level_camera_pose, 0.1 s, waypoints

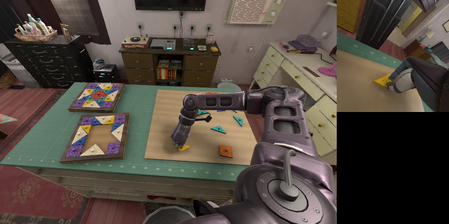R 59 530 281, 1 100 0, -50 0 -87, 1, tips 12 27 105, 14 45 106, 6 36 60, -8 34 54, -17 33 49. Base. Head -28 48. Camera 1417, 0 74 67, 100 0 0
R515632320501600500450500413001t500500500i500500500m500500500r500500500l500500500 B500500500 E500500

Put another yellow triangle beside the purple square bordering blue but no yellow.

R512626321501600500450500413000t500503499i500501499l499500500
